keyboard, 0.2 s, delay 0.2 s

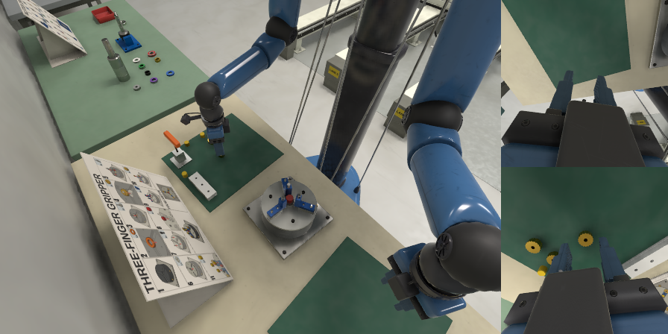R -141 704 586, 0 100 0, 14 0 -99, 44. L 246 540 90, 0 100 0, -26 0 97, 35. Base. Camera 763, -4 82 57, 100 5 0

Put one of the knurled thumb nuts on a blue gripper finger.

R> f1
